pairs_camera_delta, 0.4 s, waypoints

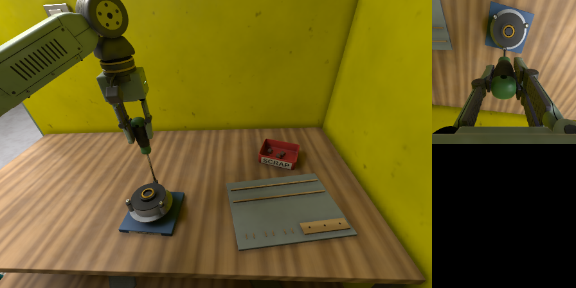R -187 -30 511, 6 81 59, -99 11 -6, 31. Base. Camera 511, -6 -81 -58

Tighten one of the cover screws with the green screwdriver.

position x=-1 y=-4 z=-2 rotation rx=-1.1 ry=-13.7 rz=-10.0 grip=-9 | base forward=+0 left=+0 turn_left=+0.0
